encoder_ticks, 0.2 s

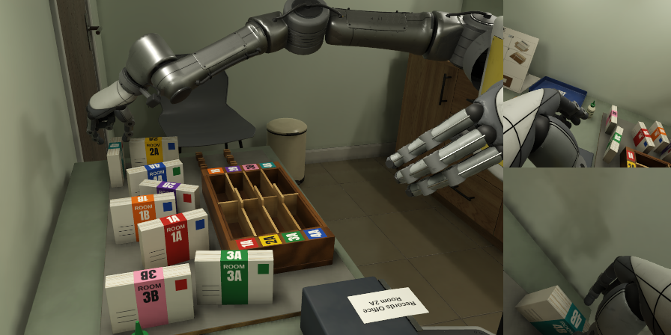R joints 96 26 -107 48 76 -50 37, 914 -173 110, 7 -39 -92, 98 19 0, 24, tips 14 23 134, 16 79 135, 7 47 80, -11 44 71. L joints 56 146 -52 144 -79 23 -83, 392 324 290, 45 -59 -67, -73 -68 10, 104, tips 9 10 133, 25 -112 135, 6 -113 135, -11 -113 131. Torso joints 605. Base. Camera 598 803 484, 0 -91 -42, -100 0 0
3137,2344,825,2592,2918,1477,2470,24,14,23,134,16,79,135,7,47,80,-11,44,71,2690,3708,1451,3686,1152,2312,1106,104,9,10,133,25,-112,135,6,-113,135,-11,-113,131,605,0,0,2048

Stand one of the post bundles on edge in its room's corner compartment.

3123,2346,817,2608,2888,1490,2496,18,15,27,134,16,75,135,7,47,80,-11,44,71,2690,3708,1450,3686,1152,2312,1106,104,9,10,133,25,-112,135,6,-113,135,-11,-113,131,605,0,0,2048
